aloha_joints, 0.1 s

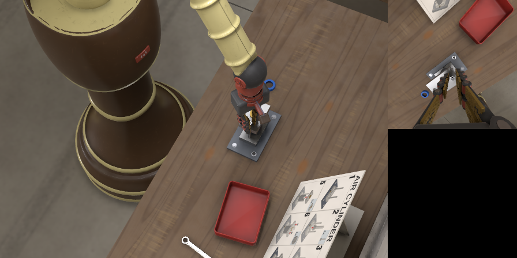R joints -2 27 37 85 0 31 -157, 607 16 142, 0 0 -100, -38 -93 0, 18. Torso joints 412. Camera 1104 -602 1767, -34 28 -90, 75 66 -8
[-0.026, 0.465, 0.651, 1.477, 0.002, 0.542, -2.732, 0.14, 0.412]

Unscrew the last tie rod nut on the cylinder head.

[-0.023, 0.462, 0.653, 1.481, -0.001, 0.540, -2.224, 0.14, 0.412]
